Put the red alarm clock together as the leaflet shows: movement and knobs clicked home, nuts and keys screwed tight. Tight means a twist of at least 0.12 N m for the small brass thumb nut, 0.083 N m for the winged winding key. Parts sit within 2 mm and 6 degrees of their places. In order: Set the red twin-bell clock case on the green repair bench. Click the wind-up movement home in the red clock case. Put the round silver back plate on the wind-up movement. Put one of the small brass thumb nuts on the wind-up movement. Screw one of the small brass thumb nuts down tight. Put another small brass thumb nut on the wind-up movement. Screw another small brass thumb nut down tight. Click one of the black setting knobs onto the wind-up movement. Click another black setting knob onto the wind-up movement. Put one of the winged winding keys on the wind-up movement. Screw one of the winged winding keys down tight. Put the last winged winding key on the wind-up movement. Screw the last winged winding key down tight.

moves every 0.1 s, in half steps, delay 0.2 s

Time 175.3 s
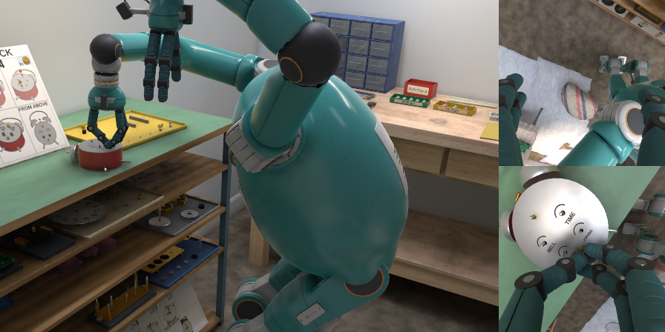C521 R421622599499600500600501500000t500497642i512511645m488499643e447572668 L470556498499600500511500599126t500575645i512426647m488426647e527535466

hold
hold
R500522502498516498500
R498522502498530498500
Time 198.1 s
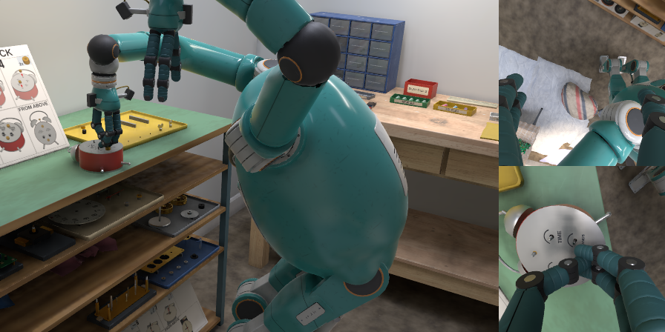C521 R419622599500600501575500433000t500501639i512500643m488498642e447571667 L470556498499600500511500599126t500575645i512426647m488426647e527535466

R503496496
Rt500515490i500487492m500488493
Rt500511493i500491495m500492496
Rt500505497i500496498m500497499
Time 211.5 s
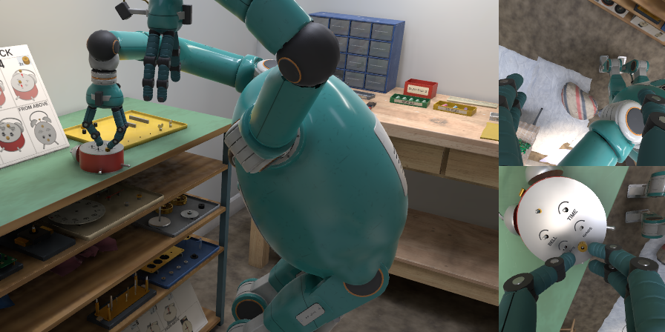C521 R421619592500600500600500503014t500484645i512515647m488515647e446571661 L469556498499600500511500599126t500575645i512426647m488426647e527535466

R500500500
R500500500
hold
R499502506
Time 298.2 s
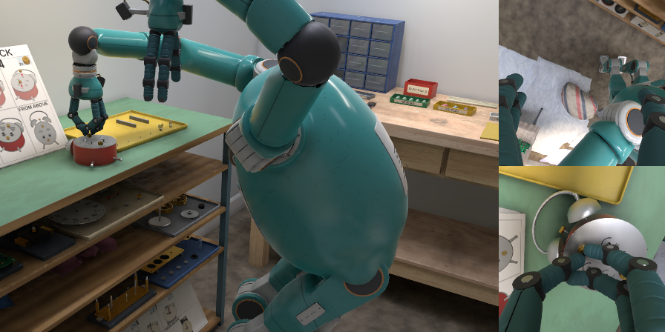C521 R403621618500600500584500446000t500495643i512510643m488490627e450574674 L470556498499600500511500599126t500575645i512426647m488426647e527535466

R499512508500612500500
R501510508500612500500
R503510506500612500500e503496504
R503510506500612500500e503496506
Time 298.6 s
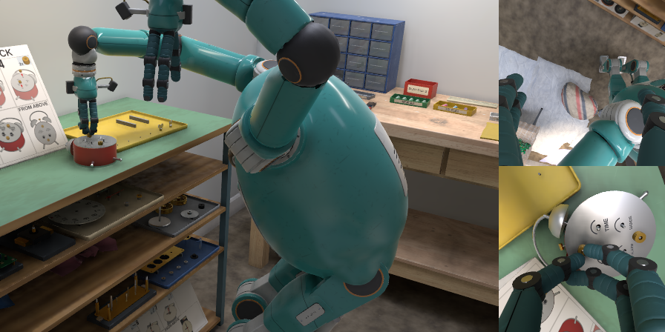C521 R402621619500600500517500401000t500495643i512510643m488489627e450572675 L470556498499600500511500599126t500575645i512426647m488426647e527535466

R505510505500612500500e503498506
R507510505500612498500e503494504
R508510503500610498500e502494502
R510510501500612500500e505494507
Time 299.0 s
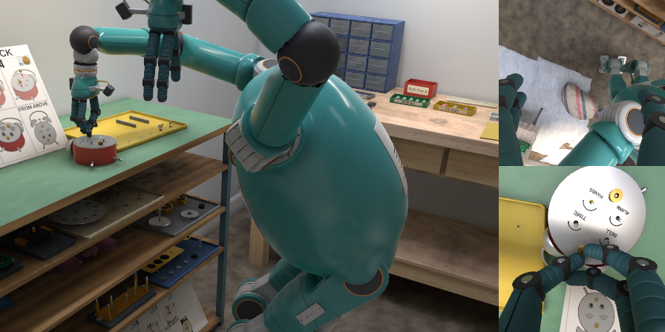C521 R403621620500600500448500415000t500495643i512510643m488489627e451570677 L470556498499600500511500599126t500575645i512426647m488426647e527535466

R510510499500612500500e503494504
R508510497498612498500e502496502
R509510495498612498500e502496502
R507510495500610500500e500498500
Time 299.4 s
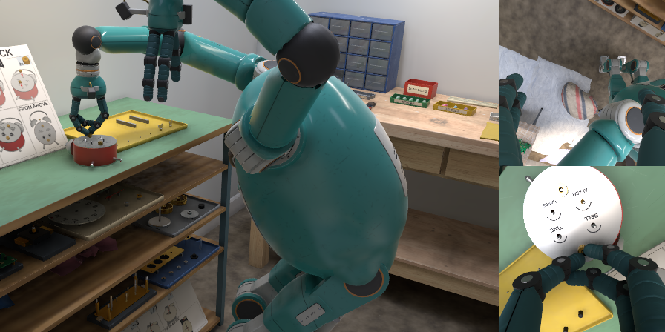C521 R404621621500600500402500481000t500495643i512510643m488489627e452569678 L470556498499600500511500599126t500575645i512426647m488426647e527535466

R505510493500612498500e500496498
R505510491500612498500e501492496
R503510490500612500500e499492494
R501510490500610500500e499494494
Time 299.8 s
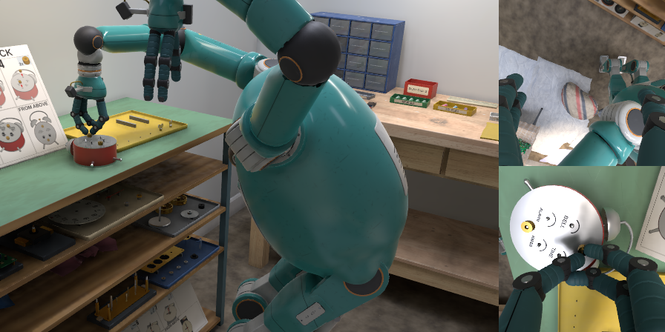C521 R405621620500600500419500559000t500495643i512510643m488489627e453567678 L470556498499600500511500599126t500575645i512426647m488426647e527535466

R499510490498612500500e499494494
R497510490498612500500e497496492
R495506491498610500500e497490490
R495502493498604498500
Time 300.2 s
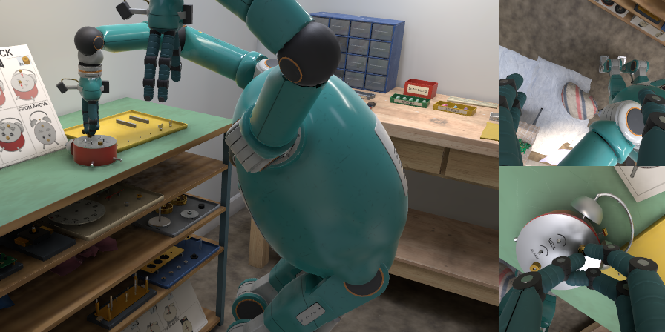C521 R406621619500600500498500600000t500495643i512511643m488489627e453565677 L470556498499600500511500599126t500575645i512426647m488426647e527535466

R495502495498566500500
R496502497500526500500
R498502498
hold
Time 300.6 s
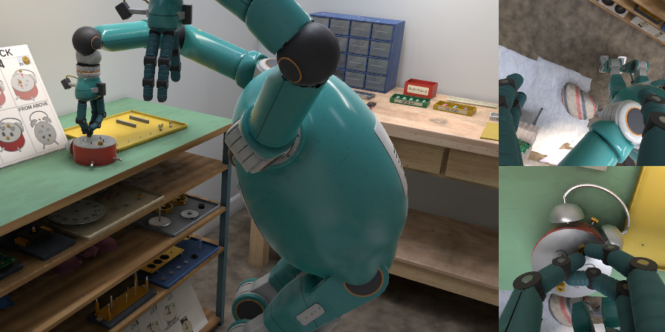C521 R405621618500600500537500593000t500495643i512511644m488489627e452563675 L470556498499600500511500599126t500575645i512426647m488426647e527535466

Rt500507495i500494496
Rt500480503i500510500
Rt500478503i500512499
Rt500479503i500513499
Rt500496501i500504502
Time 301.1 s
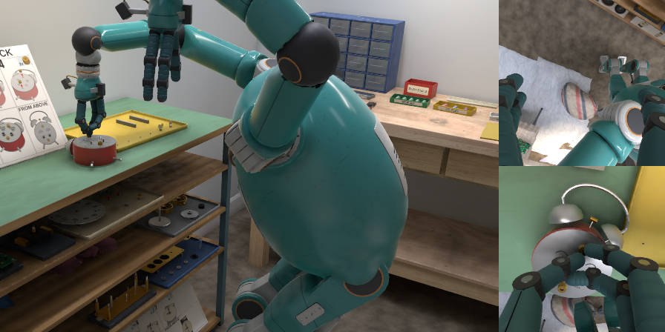C521 R405621618500600501537499593000t500490643i512513643m488487626e452563675 L469556498499600500511500599126t500575645i512426647m488426647e527535466

Rt500509499i500497503
Rt500521495i500494503
Ri500494502
hold
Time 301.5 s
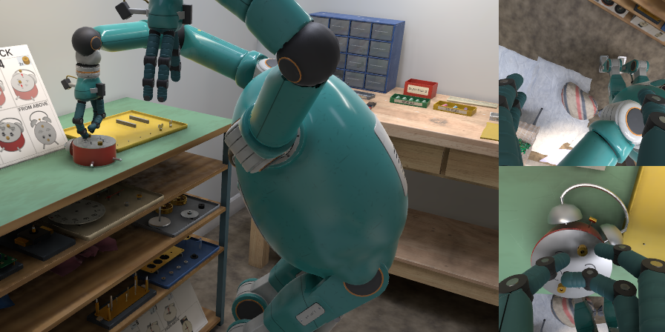C521 R405621618500600500537500593000t500486644i512519645m488486625e452563675 L469556498499600500511500599126t500575645i512426647m488426647e527535466

hold
R500494500
R500488502500492500500
R501488504500452500500
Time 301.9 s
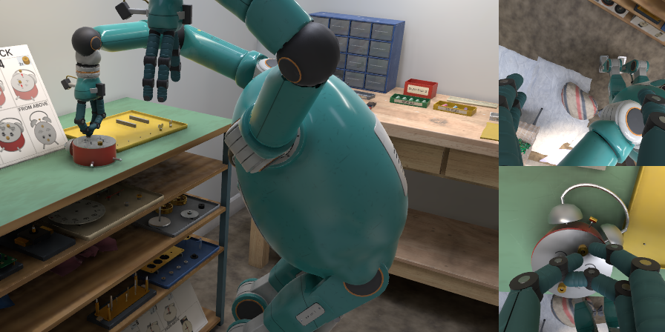C521 R405621618500600500537500593000t500493642i512515646m488488625e452563675 L469556498499600500511500599126t500575645i512426647m488426647e527535466

R503494508500412500500m500498499
R501498508500392500500e503510510
R497498506500388500500e501508506
R497500506500388500500
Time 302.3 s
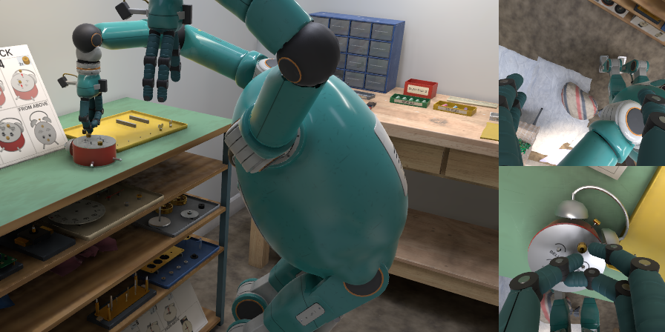C521 R405619619500600500494500600000t500493642i512515646m488488625e453564677 L469556498499600500511500599126t500575645i512426647m488426647e527535466

R497502506500388500500
R496502503500388500500e498506500
R494500501500388500500
R494498501502388500500
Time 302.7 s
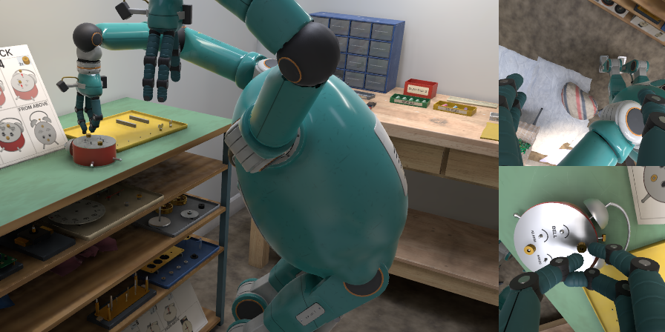C521 R404619620500600500416500554000t500493642i512515646m488488625e452567677 L469556498499600500511500599126t500575645i512426647m488426647e527535466

R494500501502388500500
R494500499500388500500e497504496
R494502497500388500500
R496500497500388500500
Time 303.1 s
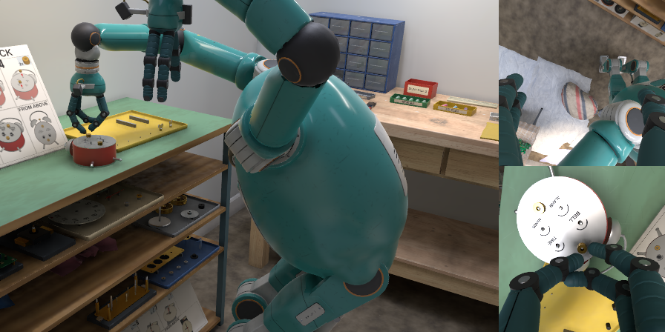C521 R403619620500600500403500474000t500494642i512515646m488488625e452568676 L469556498499600500511500599126t500575645i512426647m488426647e527535466

R497500496500388500500
R497500496502386500500e497502494
R497500494502388500500
R499500494500388500500
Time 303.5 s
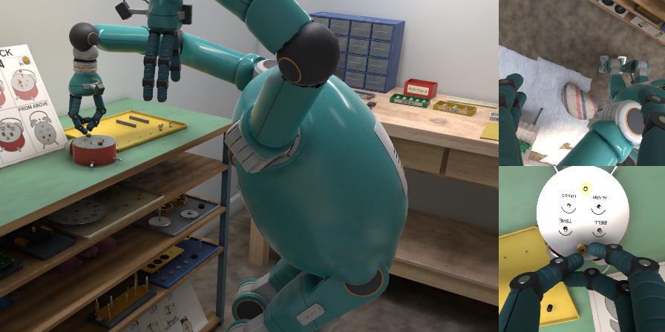C521 R402619619500600499446500416000t500494642i512515646m488488625e451570675 L469556498499600500511500599126t500575645i512426647m488426647e527535466

R501500494500388500500
R503500496500388500500e498504498
R503500494502388500500
R503500494502388500500
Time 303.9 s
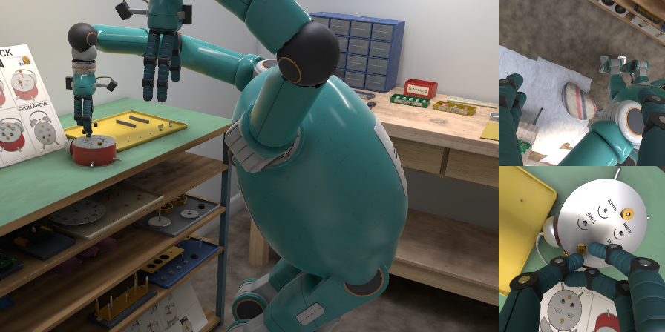C521 R402619618500600500526500403000t500494642i512515646m488488625e450572675 L469556498499600500511500599126t500575645i512426647m488426647e527535466

R504502497500388500500
R504500499500388500500e501502504
R506500499500388500500
R506498499500388500500
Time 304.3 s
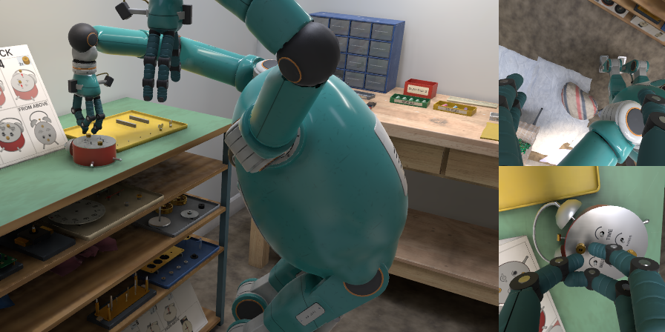C521 R403619617500600500593500463000t500494642i512515646m488488625e450573674 L469556498499600500511500599126t500575645i512426647m488426647e527535466

R506502501500388500500
R506500503502388500500e501502504
R506502503502396500500
R502504502500434500500
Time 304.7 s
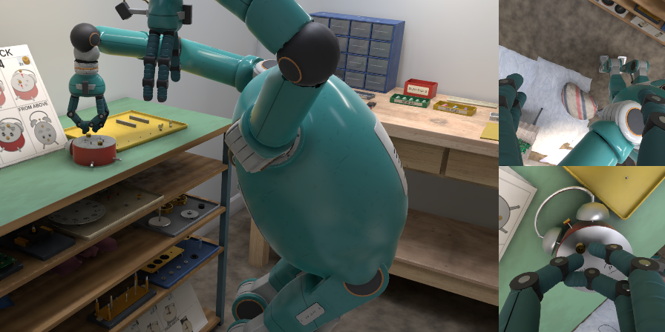C521 R405619617500600500590500544000t500494642i512515646m488488625e450574675 L469556498499600500511500599126t500575645i512426647m488426647e527535466

R500510500500476500500
R500510500
R500508500
R500506500
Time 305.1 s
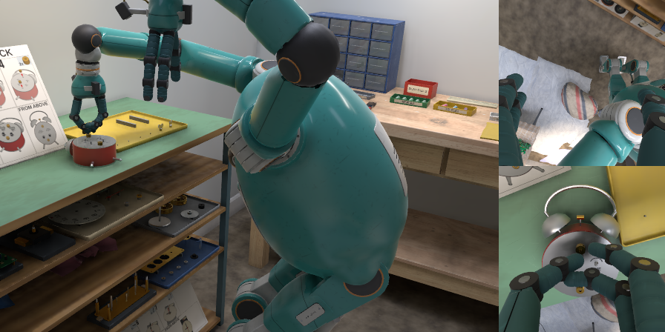C521 R405620618500600500573500569000t500494642i512515646m488488625e450576675 L469556498499600500511500599126t500575645i512426647m488426647e527535466

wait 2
R502498500
R502492502
R500490500
hold
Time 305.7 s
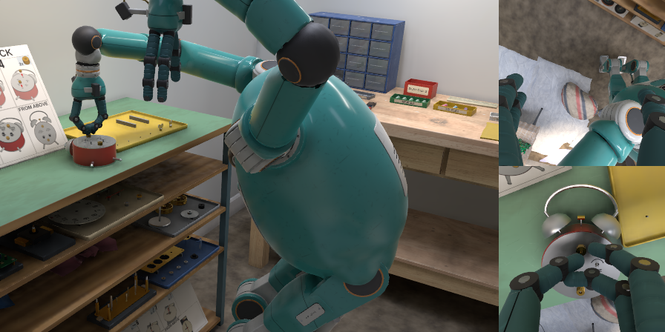C521 R405620618500600500573500568000t500494641i512515646m488488625e450575675 L469556498499600500511500599126t500575645i512426647m488426647e527535466

hold
hold
Rt500495501
Rt500492502
Rt500491502
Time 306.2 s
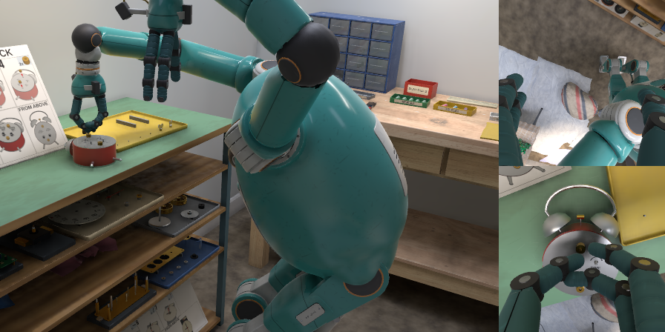C521 R405619618500600500573500568000t500494642i512515646m488488625e450575675 L469556498499600500511500599126t500575645i512426647m488426647e527535466

Rt500494502
Rt500496502
Rt500497501
Rt500498501
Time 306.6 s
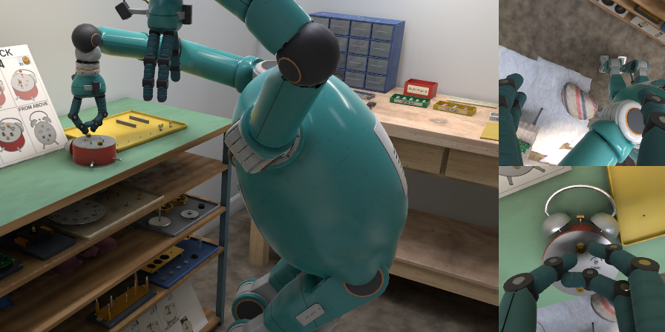C521 R405619617500600500573500568001t500482646i512515646m488486624e450575675 L469556498499600500511500599126t500575645i512426647m488426647e527535466

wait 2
R500502500
R500504500500498500500
R498500500500496500500
R498498500500494500500
R500502500
R500510500
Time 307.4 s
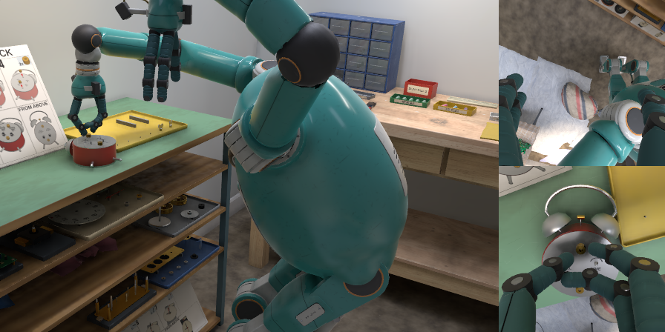C521 R405619617500600500572500570001t500482646i512515646m488486624e450575675 L469556498499600500511500599126t500575645i512426647m488426647e527535466

R500510500
R500508500
hold
hold
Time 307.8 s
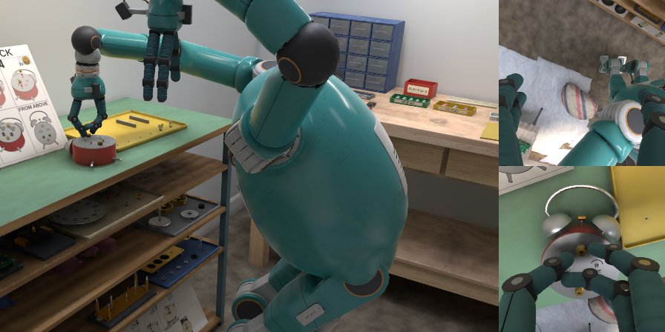C521 R405621618500600500571500571001t500482646i512515646m488486624e450576675 L469556498499600500511500599126t500575645i512426647m488426647e527535466

hold
Rt500521493i500481491
Rt500525489i500478489
Rt500523490
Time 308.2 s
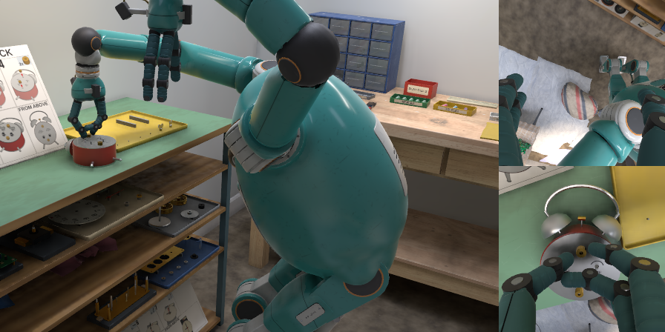C521 R405621618500600500571500571000t500485645i512512645m488486625e450576675 L469556498499600500511500599126t500575645i512426647m488426647e527535466

Rt500523486i500479487
Rt500527482
Rt500527481
R500502500i500477487
Ri500476486
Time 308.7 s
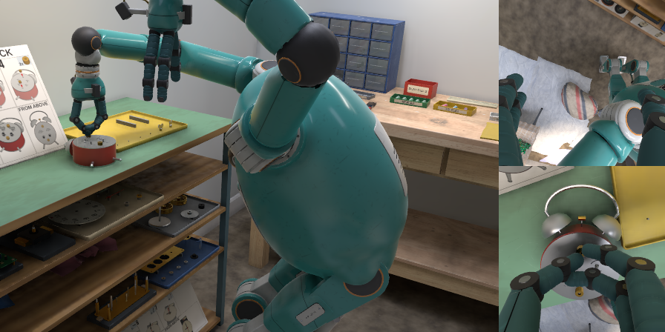C521 R404621617500600500571500571000t500494643i512510644m488488626e450576675 L469556498499600500511500599126t500575645i512426647m488426647e527535466

Rt500526481
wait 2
R498508500498510500500
R496512497498526500500e500500500
R494512497500562500500e499496496
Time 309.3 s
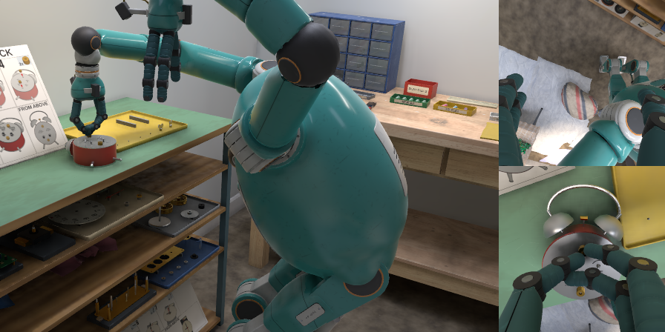C521 R404621617500600500573500569000t500495643i512511644m488488626e450576675 L470556498499600500511500599126t500575645i512426647m488426647e527535466

R492512497500594498500e499500496
R492512499498608498500e498504498
R492512501498612500500
R494512501500612500500
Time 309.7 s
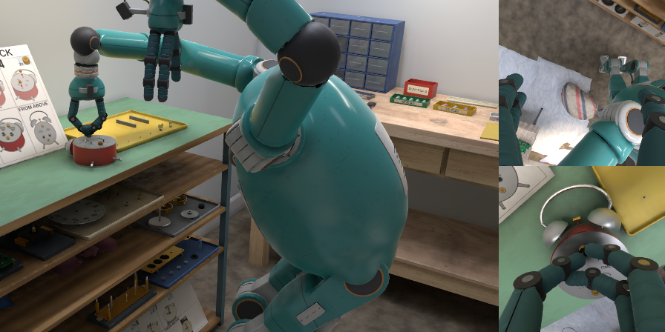C521 R403621617500600500597500526000t500496643i512512643m488489626e449575674 L470556498499600500511500599126t500575645i512426647m488426647e527536467

R494512503500612500500e502498502
R496512503498612500500e502492502
R496512503498612500500
R497512504498612500500
